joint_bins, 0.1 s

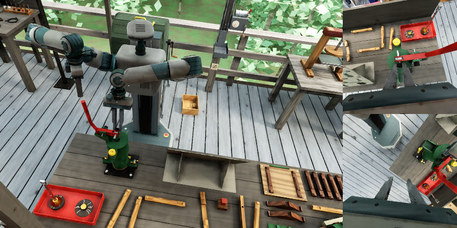R joints 140 36 -102 98 -53 105 -58, 499 -207 433, 4 -8 -100, 87 50 0, 50. L joints 132 16 -108 98 -71 76 -102, 607 12 323, 35 1 -94, 1 -100 0, 18. Torso joints 610. Base. Camera 1307 310 1206, -69 -4 -72, -14 99 8

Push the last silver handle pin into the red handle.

128 128 128 128 128 128 128 99 128 128 128 127 128 128 127 0 128 128 128 128
